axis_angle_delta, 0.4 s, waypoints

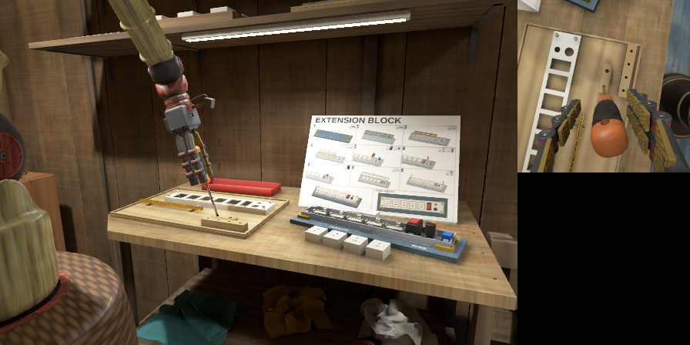R 536 166 937, 15 -25 -96, -87 -49 -1, 70. Base. Camera -48 -530 1130, 74 64 -21, 65 -76 -2

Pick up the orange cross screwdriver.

position: 0.1 -0.8 -2.8; rotation: 0.48 -0.80 -0.37 1.4; gripper: 5.0
base: 0.0 0.0 0.0
